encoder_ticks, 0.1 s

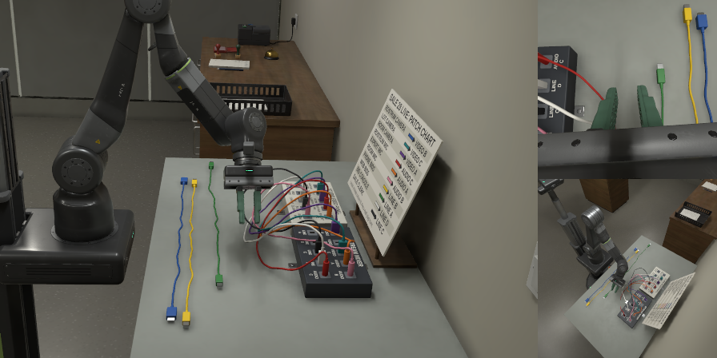R joints -2 29 112 -51 50 -55, 465 -161 995, 4 -59 -80, -100 -7 0, 24. Torso joints 475. Base. Camera 369 -1478 1664, 9 91 -39, 100 -8 6
2027,2383,3318,1473,2622,1426,24,475,0,0,2048

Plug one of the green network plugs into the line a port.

1978,2399,3455,1288,2649,1670,24,475,0,0,2048
